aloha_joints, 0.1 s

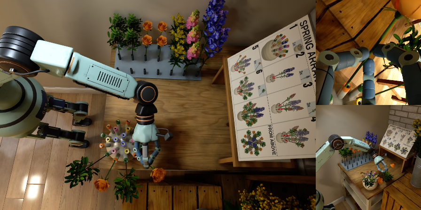R joints 8 34 75 116 -65 -3, 584 -288 216, 7 -84 -53, -90 -28 33, 9, tips 0 -7 144, 12 8 147, -14 9 146. Torso joints 204. Base. Camera 588 -324 955, 4 32 -95, 100 1 4
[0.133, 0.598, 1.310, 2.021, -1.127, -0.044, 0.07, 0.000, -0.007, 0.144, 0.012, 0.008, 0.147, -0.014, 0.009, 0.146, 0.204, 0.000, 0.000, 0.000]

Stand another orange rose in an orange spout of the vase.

[0.149, 0.622, 1.280, 2.045, -1.158, -0.060, 0.00, 0.000, -0.001, 0.140, 0.008, 0.001, 0.144, -0.012, 0.003, 0.144, 0.204, 0.000, 0.000, 0.000]
